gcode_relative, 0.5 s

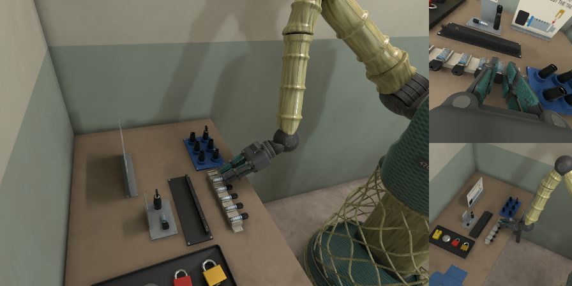R 734 -294 49, 85 -11 -51, -13 -99 0, 19. Base. Camera 1097 240 676, -39 -69 -61, -90 43 9

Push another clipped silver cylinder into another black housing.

G91 G1 X7.1 Y-36.4 Z61.8 A1.3 B12.9 C0.2 S0.2
